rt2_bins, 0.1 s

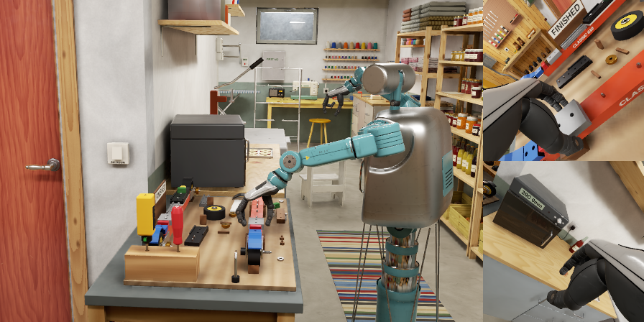R 459 -308 1217, 17 5 -98, 95 26 18, 21, tips 15 22 125, 15 72 126, 6 44 74. L 287 664 976, 0 2 -100, -86 -51 -1, 58, tips 15 -10 124, 24 -83 125, 7 -83 125. Base. Camera -486 1968 1495, 52 -83 -21, -84 -54 1

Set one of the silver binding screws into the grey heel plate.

0 128 128 128 128 128 128 198 128 128 128 128 128 128 128 128 128 129 126 133 128 128 126 100 128 128 128 128 128 128 128 128 128 128 128 128
